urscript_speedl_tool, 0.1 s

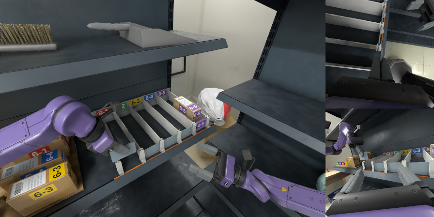R 119 434 334, -90 -15 41, 41 0 91, 94. L -128 388 328, 43 86 26, 53 -1 -85, 7. Base. Head 0 34. Camera 1400, 0 57 82, 100 0 0

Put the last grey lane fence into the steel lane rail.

speedl(in_tool([0.000, 0.000, 0.000, 0.00, 0.00, 0.00]), a=5) # right
rq_move(0) # right
speedl(in_tool([0.009, -0.004, 0.003, 0.00, 0.00, 0.00]), a=5) # left
rq_move(255) # left
set_base([0.000, 0.000, 0.00])
set_head([0.00, 0.00])
